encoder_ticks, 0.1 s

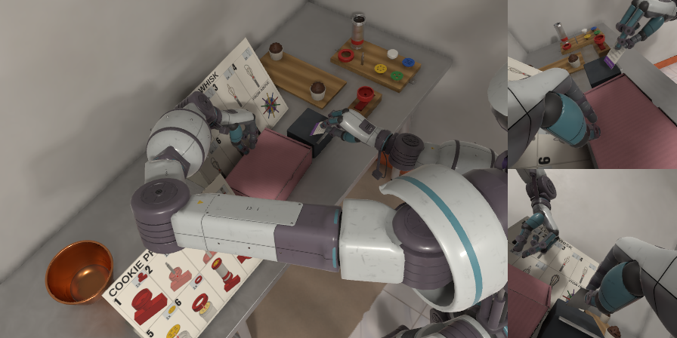R joints 16 27 -42 113 -49 -22 71, 616 33 944, 74 35 -57, 51 26 82, 0, tips 22 50 153, 26 65 155, 9 54 82. L joints 90 54 -103 83 124 -51 -48, 673 275 939, -23 -6 -97, -44 90 5, 0, tips 21 -45 153, 24 -71 155, 8 -54 93. Torso joints 557. Base. Camera -251 564 2159, 56 -18 -81, -43 -90 -10
2231,2353,1575,3337,1491,1799,2853,0,22,50,153,26,65,155,9,54,82,3077,2663,876,2994,3456,1465,1504,0,21,-45,153,24,-71,155,8,-54,93,557,0,0,2048

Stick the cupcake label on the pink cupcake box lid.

2261,2311,1527,3330,1507,1767,2810,0,22,56,151,27,57,152,9,55,80,3078,2664,876,2995,3456,1465,1503,0,21,-45,153,24,-71,155,8,-54,93,557,0,0,2048
